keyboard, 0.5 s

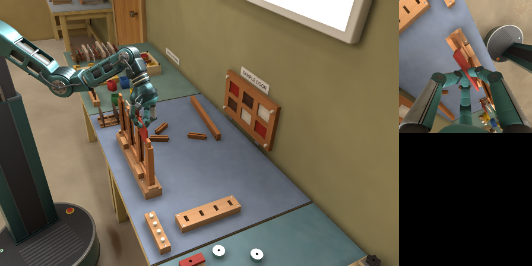R -172 651 986, -5 100 -2, -82 -3 57, 0, tips 0 -6 151, 12 7 152, -6 3 152. Base. Camera 939, 2 57 82, 100 -4 0

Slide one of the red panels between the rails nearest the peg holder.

> a1 f63 s1 q1 z31
